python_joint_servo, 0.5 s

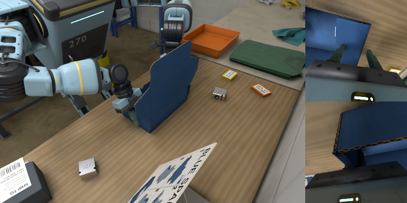R joints 116 33 -107 108 -124 70 -94, 552 -135 24, 44 -2 -90, 3 100 0, 9. L joints 123 24 -99 88 -86 85 -118, 544 105 99, 0 3 -100, 3 100 3, 66. Torso joints 388. Base. Camera 937 -479 595, -49 55 -68, 77 64 -4
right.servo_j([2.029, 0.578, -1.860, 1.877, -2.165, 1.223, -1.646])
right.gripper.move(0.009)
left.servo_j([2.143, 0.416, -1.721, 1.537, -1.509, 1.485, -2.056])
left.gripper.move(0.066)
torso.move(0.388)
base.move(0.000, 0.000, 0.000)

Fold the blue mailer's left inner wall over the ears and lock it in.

right.servo_j([2.012, 0.576, -1.875, 1.876, -2.213, 1.209, -1.627])
right.gripper.move(0.000)
left.servo_j([2.079, 0.525, -1.658, 1.583, -1.479, 1.362, -2.125])
